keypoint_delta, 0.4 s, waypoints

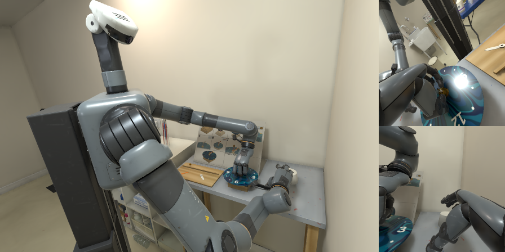R 329 515 720, 7 60 80, 72 -59 38, 96, tips 17 -13 122, 29 104 124, 6 107 125, -18 107 121. L 199 533 794, 1 100 -1, 60 0 80, 7, tips 17 -29 107, 25 -61 108, 6 -44 71, -13 -41 63. Base. Camera 592, -3 30 95, 99 11 0

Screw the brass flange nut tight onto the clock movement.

R500501500500499501500499500t500500500i500502500m500500500r500500500 L498503500502501487501501509t501493498i500507497m500500499r500500499 B500500500
